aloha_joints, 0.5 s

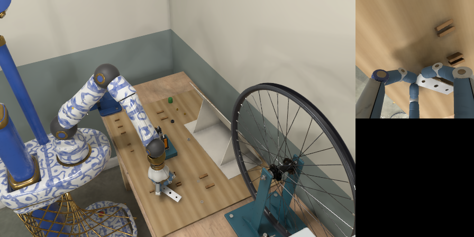R joints 19 38 -35 111 33 41 -14, 361 -313 30, 1 0 -100, 51 -86 0, 17, tips 0 -5 130, 20 11 131, -19 10 132. Torso joints 582. Base. Camera 127 -1099 1140, 29 69 -66, 90 -42 -4
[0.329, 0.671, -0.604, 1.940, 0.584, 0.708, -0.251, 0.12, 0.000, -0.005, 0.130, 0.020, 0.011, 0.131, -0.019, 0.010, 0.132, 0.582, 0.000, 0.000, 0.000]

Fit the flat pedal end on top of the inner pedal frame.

[0.452, 0.561, -0.567, 1.996, 0.740, 0.749, -0.261, 0.02, 0.000, -0.006, 0.130, 0.017, 0.010, 0.130, -0.016, 0.011, 0.130, 0.582, 0.000, 0.000, 0.000]
